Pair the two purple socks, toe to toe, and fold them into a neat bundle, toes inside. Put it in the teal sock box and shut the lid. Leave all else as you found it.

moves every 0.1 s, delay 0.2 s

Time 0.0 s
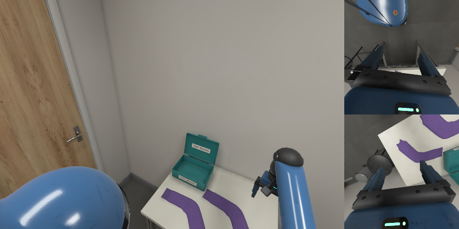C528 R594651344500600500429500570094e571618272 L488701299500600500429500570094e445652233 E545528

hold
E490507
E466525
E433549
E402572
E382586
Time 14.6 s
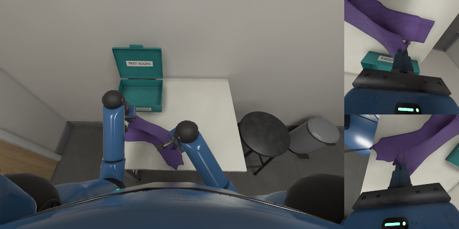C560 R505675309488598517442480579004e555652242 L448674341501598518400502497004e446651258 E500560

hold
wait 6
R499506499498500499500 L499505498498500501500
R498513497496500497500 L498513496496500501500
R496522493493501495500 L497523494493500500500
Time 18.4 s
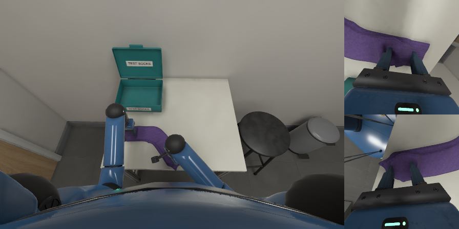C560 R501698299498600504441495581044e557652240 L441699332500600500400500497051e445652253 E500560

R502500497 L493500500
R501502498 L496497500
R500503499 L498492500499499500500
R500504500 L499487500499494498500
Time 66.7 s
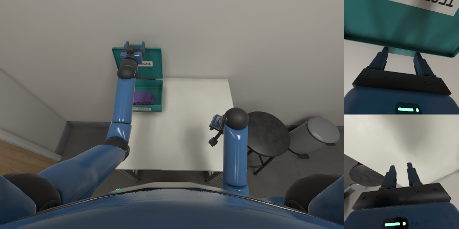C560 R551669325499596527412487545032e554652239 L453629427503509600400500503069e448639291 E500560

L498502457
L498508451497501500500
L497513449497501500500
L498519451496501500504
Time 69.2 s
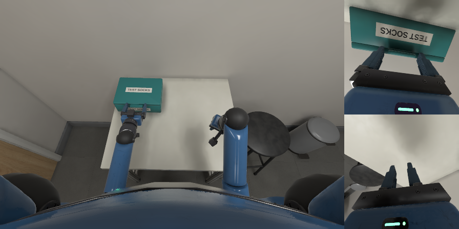C560 R551669325499596527412487545032e554652239 L451679366503529596400500504089e445651231 E500560

L499481468
L499477461
L499476460
L499478465
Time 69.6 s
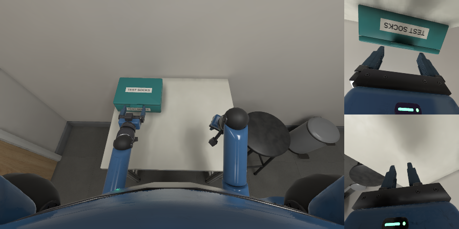C560 R551669325499596527412487545032e554652239 L451673357503530595400500504089e445649221 E500560

L499483472
L499490485
L500497496
hold
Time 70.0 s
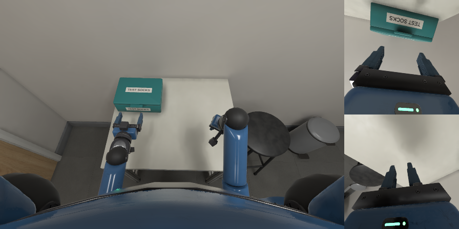C560 R551669325499596527412486545032e554652240 L451664341503530595400500504089e444644206 E500560

hold
hold
hold
hold
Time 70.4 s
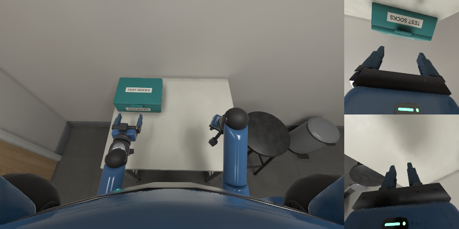C560 R551669325499596527412487545032e554652239 L451663340504529596400500504089e443643204 E500560

hold
hold
hold
hold
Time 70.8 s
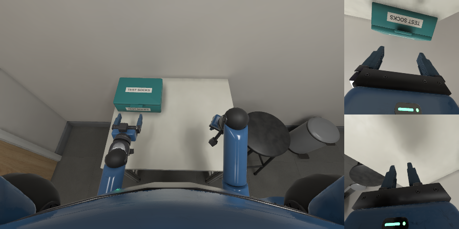C560 R551669325499596527412486545032e554652239 L451663340503529596400500504089e443643204 E500560

hold
hold
hold
hold
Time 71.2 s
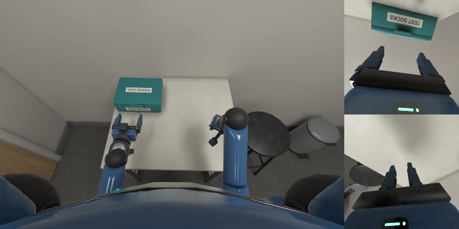C560 R551669325499596527412486545032e554652239 L451663340503529596400500504089e443643204 E500560

done
